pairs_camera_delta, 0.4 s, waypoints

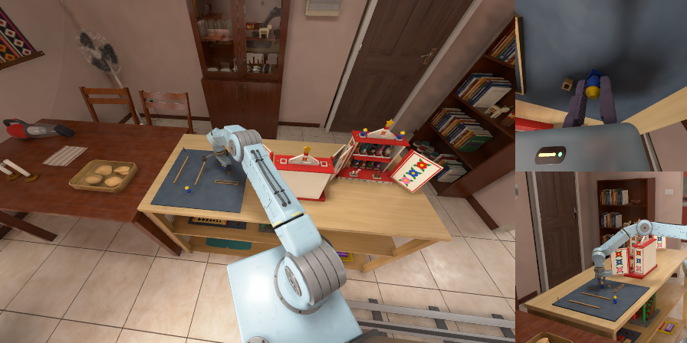R -204 -40 1004, 0 66 75, -60 -60 53, 19. Base. Head -19 49. Camera 770, 0 -66 -76

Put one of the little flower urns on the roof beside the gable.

position x=+0 y=-2 z=-1 rotation rx=+0.0 ry=+0.0 rz=+0.1 grip=-18 | base forward=+0 left=+0 turn_left=+0.0
